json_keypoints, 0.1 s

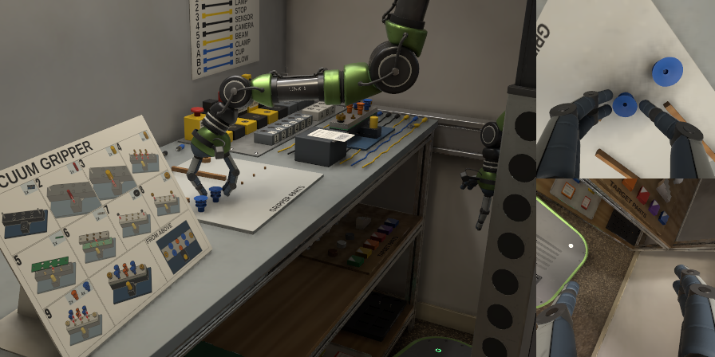R 147 -235 721, 44 -24 -87, 64 -60 49, 126, tips 0 -75 146, 12 74 147, -12 74 147. L 430 519 900, -3 -5 -100, 52 85 -6, 36, tips 0 28 146, 12 -26 147, -12 -26 147. Base. Camera -614 1408 1440, 66 -67 -35, -71 -70 1
{"right": {"points": [94.1, -206.3, 824.4, 100.2, -191.9, 684.8, 193.3, -278.8, 756.3], "thumb": [0.0, -74.9, 145.6], "index": [11.5, 73.7, 146.7], "middle": [-11.5, 73.7, 146.7]}, "left": {"points": [433.8, 525.4, 1019.4, 444.9, 542.9, 897.9, 415.7, 494.8, 901.4], "thumb": [0.0, 27.5, 146.0], "index": [11.5, -25.7, 146.9], "middle": [-11.5, -26.1, 146.6]}, "base": [0.0, 0.0, 0.000]}

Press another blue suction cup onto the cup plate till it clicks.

{"right": {"points": [94.1, -206.6, 824.4, 100.1, -192.0, 684.8, 193.3, -279.0, 756.2], "thumb": [0.0, -74.8, 145.6], "index": [11.5, 73.6, 146.8], "middle": [-11.5, 73.6, 146.8]}, "left": {"points": [433.9, 525.5, 1018.8, 443.6, 540.8, 897.5, 417.1, 497.1, 900.6], "thumb": [0.0, 22.5, 146.0], "index": [11.5, -20.7, 146.9], "middle": [-11.5, -22.1, 146.6]}, "base": [-0.1, 0.0, 0.000]}
